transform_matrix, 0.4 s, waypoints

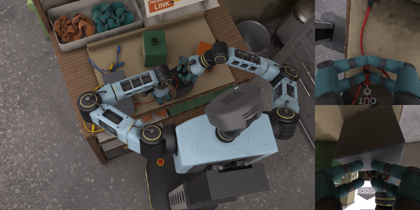R 399 52 1001, 0 64 -77, -100 0 -1, 11, tips 19 -14 109, 19 13 109, -19 14 109, -19 -14 109. L 345 154 915, -1 3 -100, 92 38 0, 0, tips 19 6 109, 19 -6 108, -19 -11 109, -19 11 109. Base. Camera -154 327 2285, 31 -11 -94, -16 -99 7
right matrix: 0.007 -1.000 0.001 0.399 -0.769 -0.005 0.639 0.052 -0.639 -0.005 -0.769 1.001; gripper: 0.011; thumb: 0.019 -0.014 0.109; index: 0.019 0.013 0.109; middle: -0.019 0.014 0.109; ring: -0.019 -0.014 0.109
left matrix: -0.383 0.923 -0.011 0.345 0.923 0.384 0.034 0.154 0.036 0.003 -0.999 0.915; gripper: 0.000; thumb: 0.019 0.006 0.109; index: 0.019 -0.006 0.108; middle: -0.019 -0.011 0.109; ring: -0.019 0.011 0.109
base: 0.000 0.000 0.000

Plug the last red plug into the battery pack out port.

right matrix: 0.005 -1.000 -0.001 0.398 -0.766 -0.005 0.642 0.052 -0.642 -0.002 -0.766 0.991; gripper: 0.013; index: 0.019 0.015 0.111
left matrix: -0.398 0.917 -0.006 0.350 0.917 0.398 0.019 0.144 0.020 0.002 -1.000 0.916; thumb: 0.019 0.004 0.107; index: 0.019 -0.003 0.106; middle: -0.019 -0.007 0.107; ring: -0.019 0.006 0.106
